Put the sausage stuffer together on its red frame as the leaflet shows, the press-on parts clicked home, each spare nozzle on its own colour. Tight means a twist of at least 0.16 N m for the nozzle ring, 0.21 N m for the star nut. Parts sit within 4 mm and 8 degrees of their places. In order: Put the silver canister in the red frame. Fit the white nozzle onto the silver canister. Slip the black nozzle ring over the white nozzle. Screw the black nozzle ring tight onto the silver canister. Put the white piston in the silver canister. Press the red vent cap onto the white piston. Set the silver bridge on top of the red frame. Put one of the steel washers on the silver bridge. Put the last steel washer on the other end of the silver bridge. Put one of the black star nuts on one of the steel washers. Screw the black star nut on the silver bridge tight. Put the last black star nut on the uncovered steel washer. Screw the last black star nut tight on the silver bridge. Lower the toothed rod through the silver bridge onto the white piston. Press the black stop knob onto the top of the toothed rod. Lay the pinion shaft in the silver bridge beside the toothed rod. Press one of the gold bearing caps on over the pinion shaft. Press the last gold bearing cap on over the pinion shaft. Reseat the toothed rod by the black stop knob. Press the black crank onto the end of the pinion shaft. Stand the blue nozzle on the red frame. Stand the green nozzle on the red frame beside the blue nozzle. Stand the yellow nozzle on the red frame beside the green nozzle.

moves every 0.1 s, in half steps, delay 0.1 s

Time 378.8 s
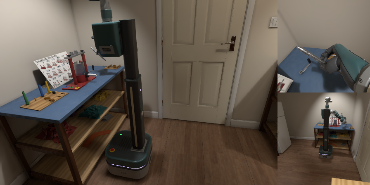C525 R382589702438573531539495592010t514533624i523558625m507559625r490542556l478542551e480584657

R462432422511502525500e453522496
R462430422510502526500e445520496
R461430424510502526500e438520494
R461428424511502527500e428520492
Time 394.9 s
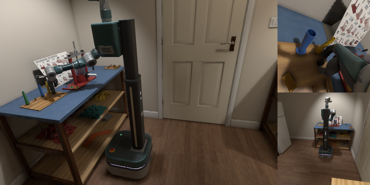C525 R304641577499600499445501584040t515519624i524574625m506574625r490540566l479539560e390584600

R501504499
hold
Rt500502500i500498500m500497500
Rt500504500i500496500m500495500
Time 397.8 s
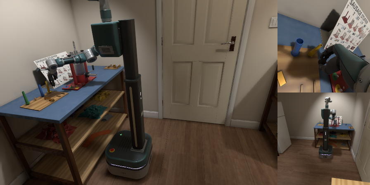C525 R306624582499600499435500576017t515530624i524562625m506561625r490541557l479541551e389578617

R523404549500466497500r500502499
R522404548499466499500
R522406548500466500500
R523406549500466500500
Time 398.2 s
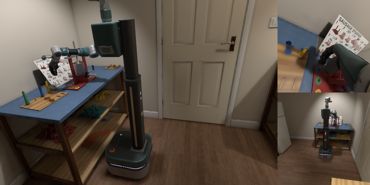C525 R311603593499600499418500558017t515530624i524562625m506561625r490543556l478542551e393572635

R523408549501466499500e523454568
R523408549501466499500e525452564
R526408549500468500500t502517495i498491497m500491496e530454560
R530410551499468499500t501515496i498492498m500492497
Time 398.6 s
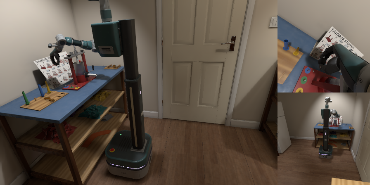C525 R316584604499600500406499535017t515530624i524562625m506561625r490543556l478542551e398563649

R533412554499468499500t501514496
R537416556500468500500
R542418556500470500500
R549424558500472500500
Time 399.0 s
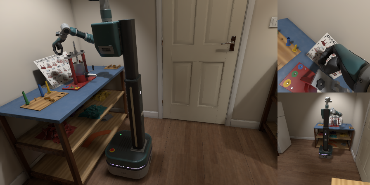C525 R323565616498600499401498512017t515529624i524562625m507561626r490543556l478542551e406554661

R554430559500474500500
R556434562500474500500t502516495
R559438565499476499500t502518495i498490497m499491496
R559446563500480497500t502520493i498489496m499490495
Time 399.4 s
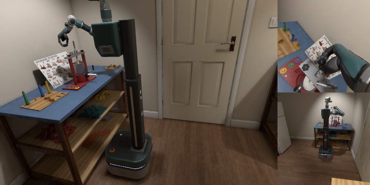C525 R333550629498600499400498492017t515529624i524562626m507561626r490543556l478542551e417548670

R557456557501482499500t502521493m499489495
R546466545500486500500t501515496i499492497m500493497
R535476533499490499500
R519488515
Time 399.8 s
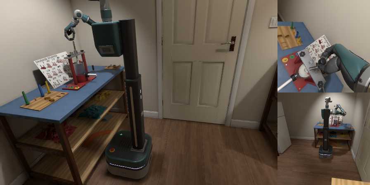C525 R345541642498600499402498479017t515529624i523562625m506561625r490543556l478542551e428543676

hold
hold
hold
R501498499
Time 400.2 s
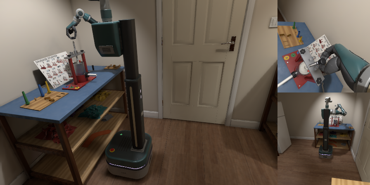C525 R347539644499600499403498477017t515529624i524562625m507561625r490543556l478542551e430543676

R501500499501500501500
R499502499
R497504497501500501500
R497504497501500501500
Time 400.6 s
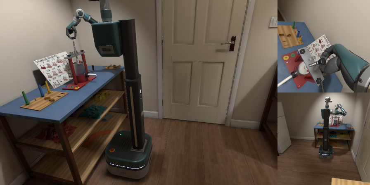C525 R347540644498600499403498477017t515529624i524562625m507561625r490543556l478542551e430543676

R499502496
hold
R502500496
R500506497
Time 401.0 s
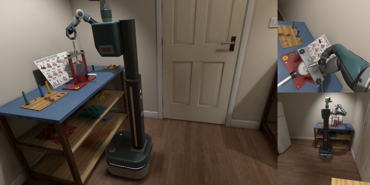C525 R346540644497600500403497477017t515529624i524562625m507561625r490543556l478542551e430543676

R501510499
R503510497
R502510496
R502510496
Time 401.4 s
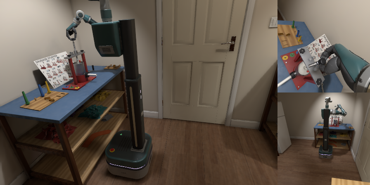C525 R346543645497600500403497477017t515529624i524562625m507561625r490543556l478542551e431544677

R502510496
R503510497
R500510497
R500510497
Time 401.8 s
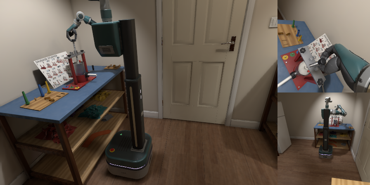C525 R346545644497600500403497477017t515529624i524562625m507561625r490543556l478542551e432545677

R502512496
R503514497t502517495
R501514499501500499500t503519494i499491497m499492497
Rt503521493i498490497m499491496
